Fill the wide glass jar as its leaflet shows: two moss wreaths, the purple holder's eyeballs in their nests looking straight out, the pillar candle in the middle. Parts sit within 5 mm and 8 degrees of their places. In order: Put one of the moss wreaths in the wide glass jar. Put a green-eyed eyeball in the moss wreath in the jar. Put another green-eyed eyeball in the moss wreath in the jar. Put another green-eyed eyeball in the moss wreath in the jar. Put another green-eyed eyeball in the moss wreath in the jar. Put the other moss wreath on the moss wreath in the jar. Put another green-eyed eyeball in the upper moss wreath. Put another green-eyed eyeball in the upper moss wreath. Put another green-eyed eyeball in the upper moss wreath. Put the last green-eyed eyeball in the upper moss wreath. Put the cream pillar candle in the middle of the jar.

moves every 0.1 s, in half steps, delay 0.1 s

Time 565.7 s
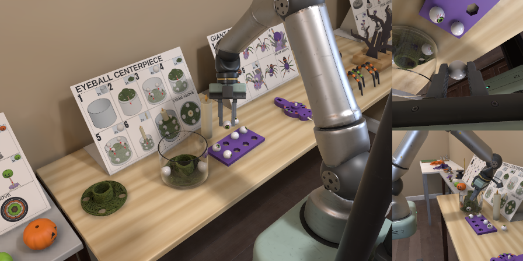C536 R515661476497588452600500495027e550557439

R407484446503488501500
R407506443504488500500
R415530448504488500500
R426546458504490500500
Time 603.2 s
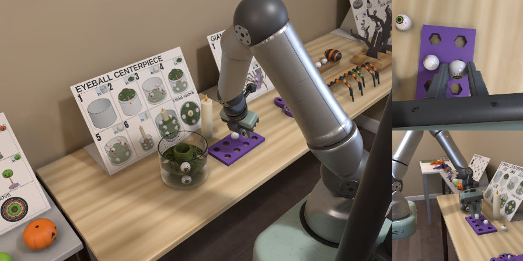C536 R534681489527589536580500440027e526557413

R504528505
R505536506
R503534505
R502528504
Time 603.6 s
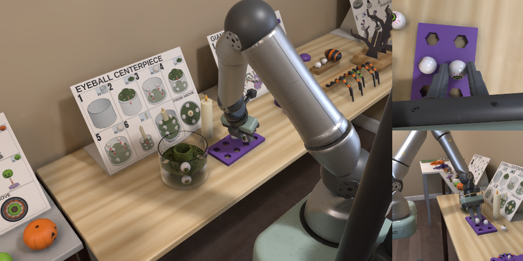C536 R535688490528589536580499440027e522561416

R502520499
R500512500500500500510
R500504500500500500508
hold
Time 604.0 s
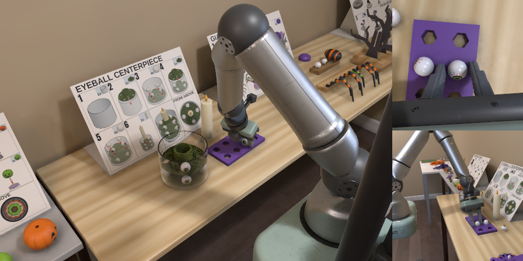C536 R535691491528589536580500440037e519564418

hold
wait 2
R501500497490500507500
R501498497481500516500
R500494500474502524500
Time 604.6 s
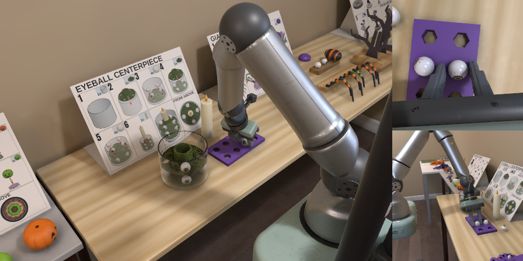C536 R535691490526591534580500440035e522563421

R497492499468502527500e606472566
R500492500468502529500e595484558
R499494498460504533500e588496562
R499494498452504539500e584512570
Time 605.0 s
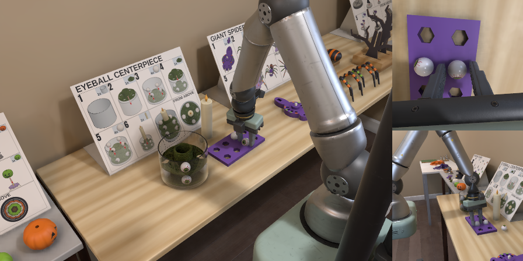C536 R535690490508599513579501439035e543557434

R498498501447504546500
R496498502442504551500
R498498501441504549500
R498502501450502543500
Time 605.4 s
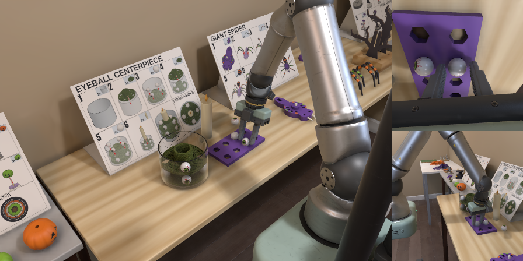C536 R535690490477594475576501435035e560562451

R497504499462502532500
R499506498477502518500
R499506498490502507465
R499504498
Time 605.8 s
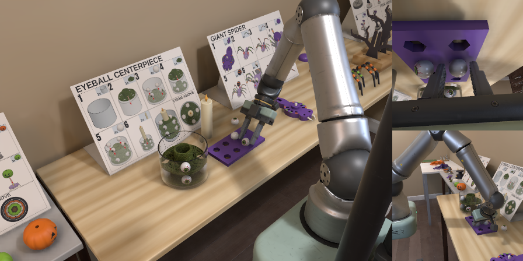C536 R534690490457575451575500434035e569574465

hold
hold
hold
hold
R500490500
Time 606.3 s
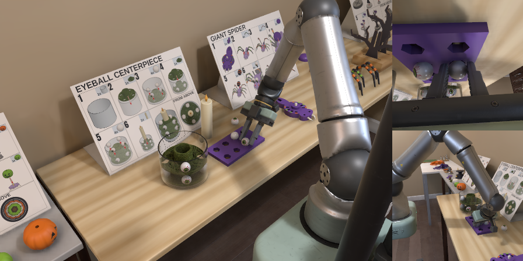C536 R534691490456574450575500434027e569575466

R500476500
R495450498502504495500
R484428495504510489500
R463414483505518482500
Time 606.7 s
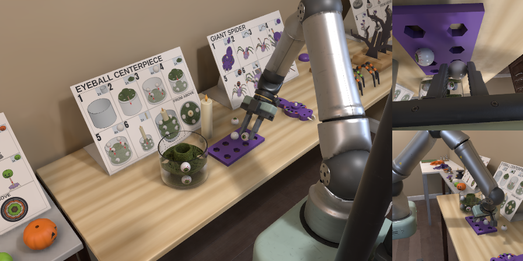C536 R533683489457576452573499432027e569571462

R443414470506526477500
R422426458510530475500
R408440449510532475500
R400456446511534477500
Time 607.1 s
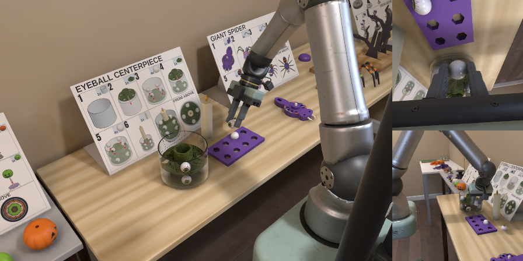C536 R519666482462586465557492418027e563555442

R397468444512536479500
R394480443513538480500
R392490444514538482500
R396500446513536485500
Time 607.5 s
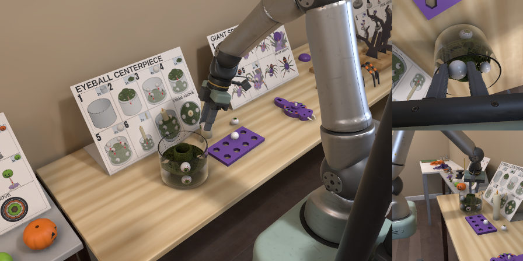C536 R496659469470594483531493405027e556548424

R405508451512534488500
R428510462511526490500
R454508474508518494500
R479504488
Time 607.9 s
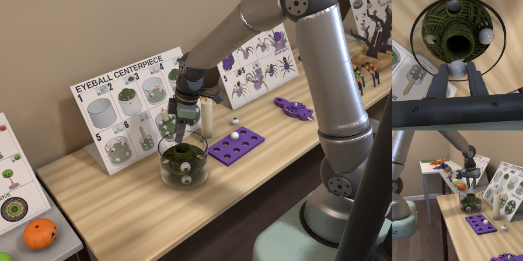C536 R478661459476597497510499400027e547548416

R494502496
hold
hold
R494508501
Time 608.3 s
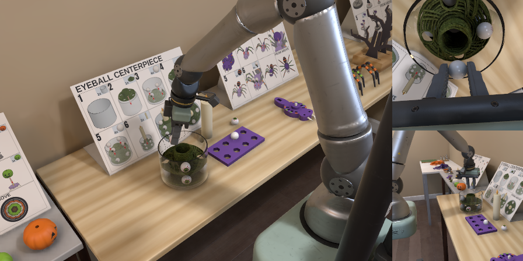C536 R476661459477597498507500400027e546548415

R487518500
R479530497
R473540495
R476544496
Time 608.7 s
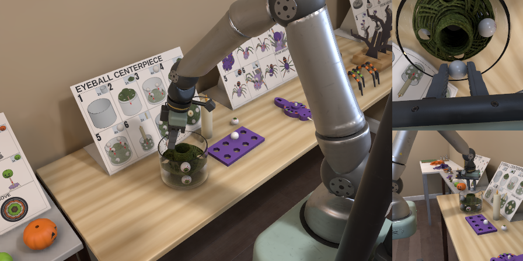C536 R473666458477597498507500400027e542550417

R483542497
R490536498
R496528500
R498520501
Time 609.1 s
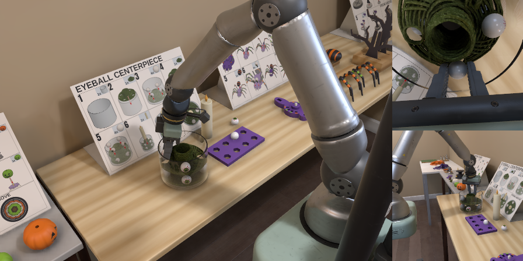C536 R469675458477597498507500400027e536554420

R500514500
R500510500
hold
hold
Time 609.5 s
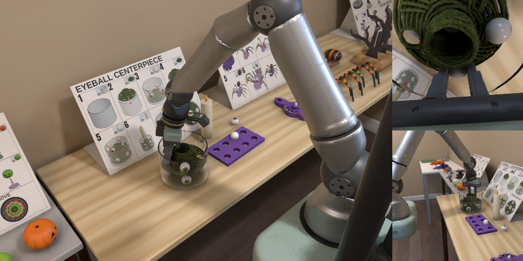C536 R469678458477597498507500400027e534556422

hold
hold
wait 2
R500498500500500500510
R500498500500500500508
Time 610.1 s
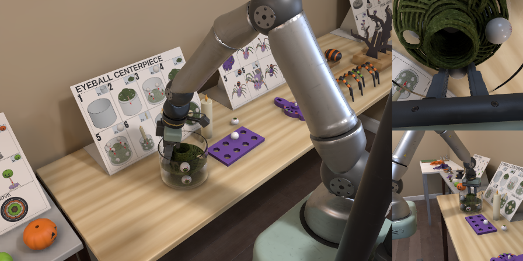C536 R469678458477597498507500400027e534556422

R500500500
hold
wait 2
R500494500
R502486499
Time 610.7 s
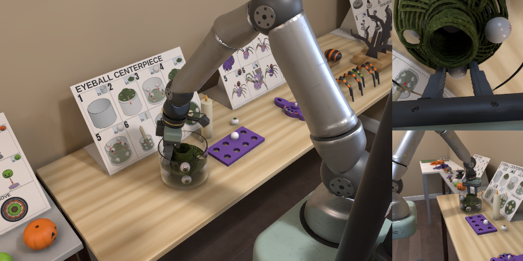C536 R469677458477597498507500400035e534555422

R509468500
R519452502
R542442504498498501500
R566442508498496501500
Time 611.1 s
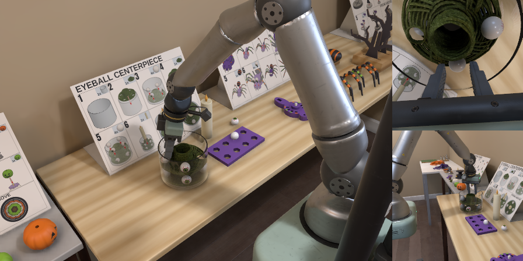C536 R471671458476597498507500400035e538552419

R587458520495488503500
R600478536492480506500
R602494555489472510500
R598502568487466511500
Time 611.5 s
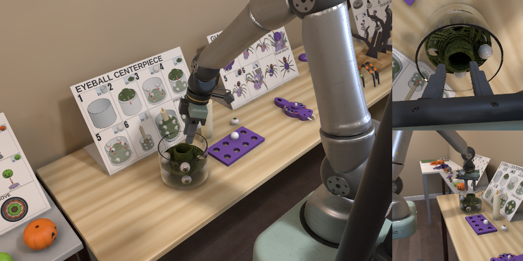C536 R489662463474596493516497401035e552547417

R588508579486464513500
R582512587486464516500
R578518591487466520500
R573524595490466520500
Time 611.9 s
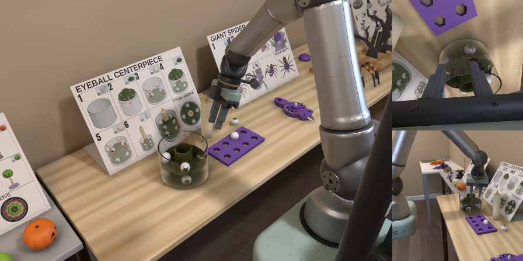C536 R509663479468592476542491410035e557551431

R565528597490466520500
R559534598490468520500e529578613
R549544601491470522500
R542550600492472524500
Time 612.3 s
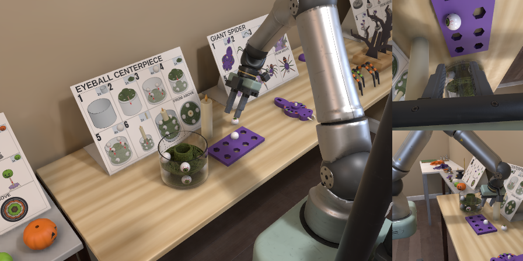C536 R524669501463583460565492424035e562565454

R529558595494478521500
R520558586496484515500
R509548564497492508500
R501532539
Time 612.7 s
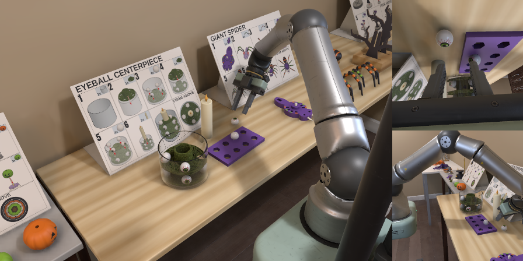C536 R531680522459575448578499437035e567589476

R497514517502500499500
hold
hold
R500500500
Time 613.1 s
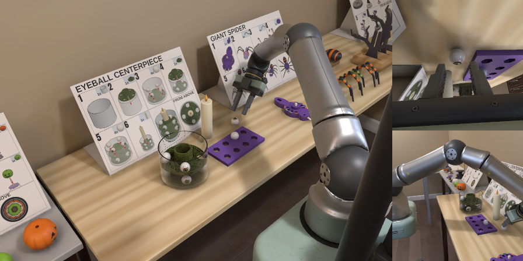C536 R531685527459574447578500438035e567597480

hold
R496506497
R495512494
R490520489
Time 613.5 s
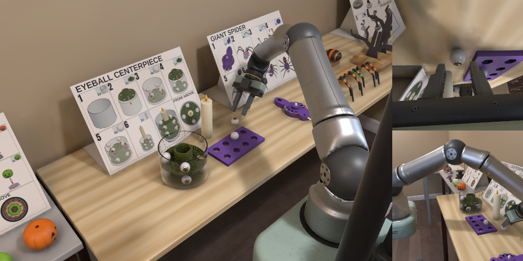C536 R531686526459575448578500438035e567597479

R489524487
R488524488
R490520489
R494516492
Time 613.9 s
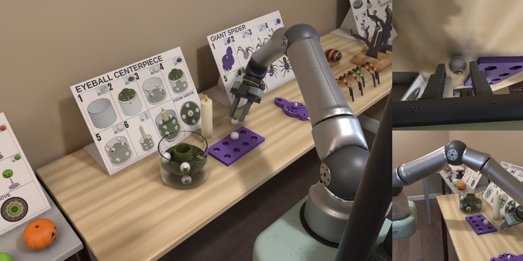C536 R529691524459574448578500438035e566598480

R495510494
hold
hold
R501500502500500500465
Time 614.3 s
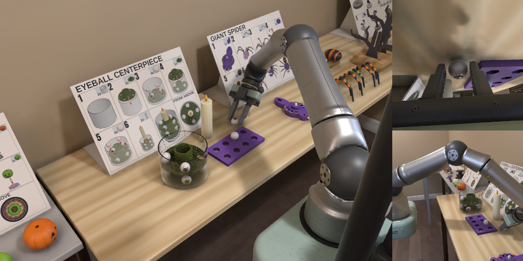C536 R528693523459575448578500438035e565598480

hold
hold
hold
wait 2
R500490500
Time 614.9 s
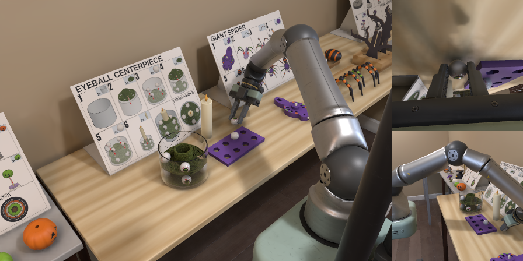C536 R528693523459575448578500438027e565598480

R502480499501500502500
R505464497509494505500
R509454496520488508500
R512454488537476516500
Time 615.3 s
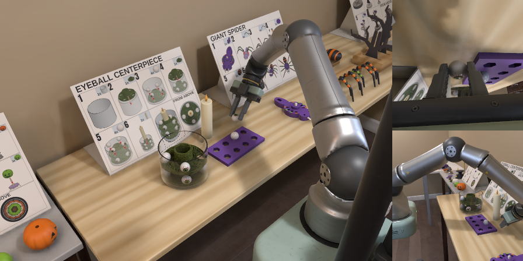C536 R529687523458576450580505440027e566594478

R515464477550466520500
R520472468557460521500
R523480464562456517500
R524488462562452514500
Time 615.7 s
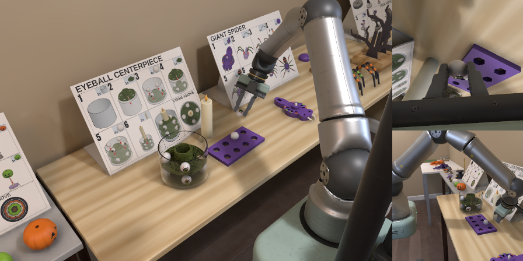C536 R532680517457585470589535471027e572576467

R523492460563452511500
R524496459563452507500
R524498459563450502500
R523502460564450498500
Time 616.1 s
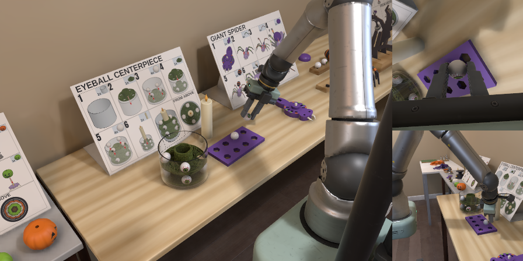C536 R538678508456590498587543524027e580561452

R524504462564452493500
R522508463560454491500
R521512465555458489500
R515512477542468491500
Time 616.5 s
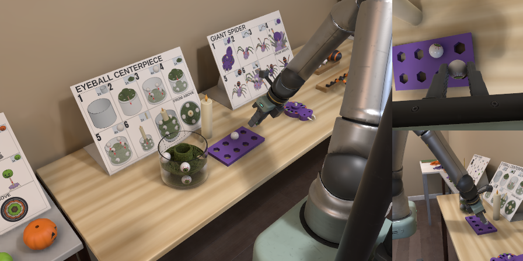C536 R542680500457587524572516568027e594555441

R509506487530480492500
R502504495513490496500
R501500497
R500500500
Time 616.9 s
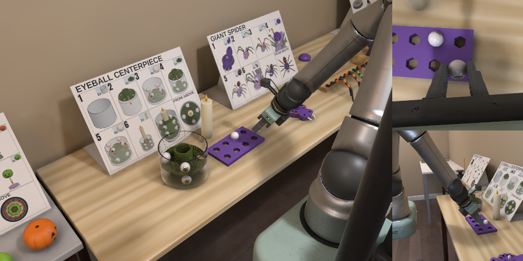C536 R544681497457584534562500578027e608559440

hold
R498502501
R496506502
R496514502
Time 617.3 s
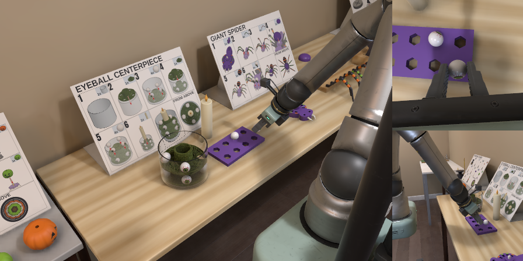C536 R544681497457584534562500578027e608559440

R495526504
R492536506
R494536505
R496530502502500499500
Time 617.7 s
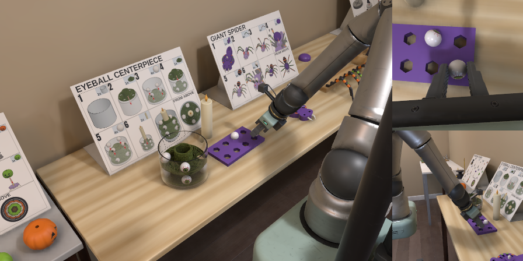C536 R543687498457584533562500578027e610564446

R500520500
R500510500500500500510
R500504500500500500508
hold
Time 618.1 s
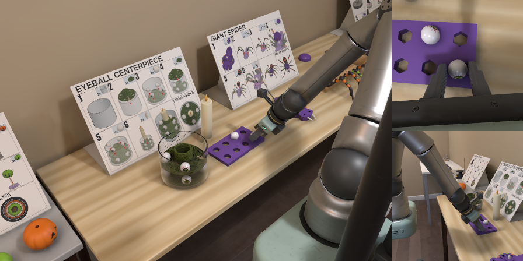C536 R543691498458584534562500578037e612568450

hold
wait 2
R502500499494500492500
R502498499487500482500
R497496499483500479500
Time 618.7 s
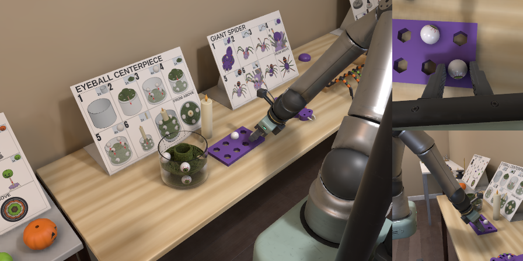C536 R543691498459585532562500578035e608566450

R500496500484500481500
R501494502486500480500e379472479
R500494500485500478500
R501496497485500478500
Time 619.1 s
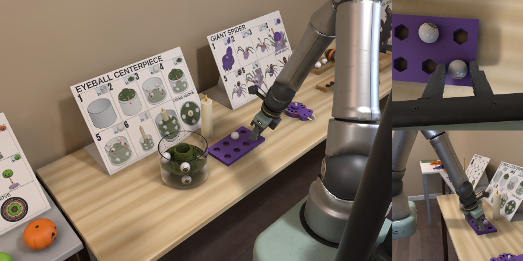C536 R543690498472594522562500579035e580557446

R500498500481498474500e409502491
R500498500472498465500e414514502
R500498500468498458500
R503500501465498451500
